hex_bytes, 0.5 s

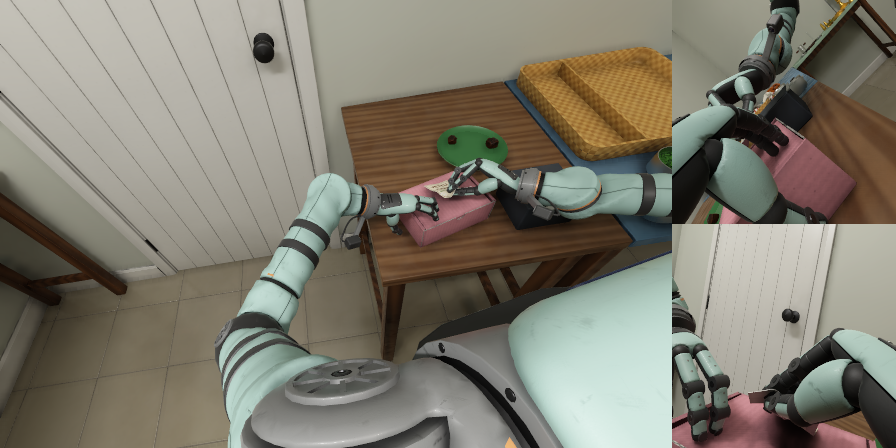R 189 509 451, -81 59 1, -39 -54 74, 0, tips 12 35 104, 19 41 105, 4 44 105. L 114 561 408, 44 89 7, -88 45 -13, 66, tips 12 0 104, 18 -79 105, 3 -78 105. Base. Camera 614, -8 80 60, 100 9 0

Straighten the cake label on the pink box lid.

8088157F6800800800FFF8017EF8038008008008008008008008008008008008005CC800800800800800800800800800800800800
